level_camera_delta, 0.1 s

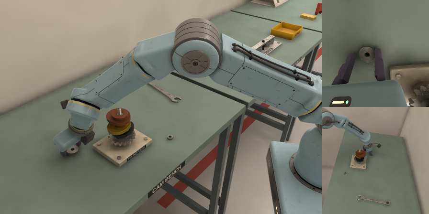R -254 619 687, -32 91 26, 61 -1 79, 45. Camera 639, 0 58 82, 100 0 0

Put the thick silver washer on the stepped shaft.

R499504499
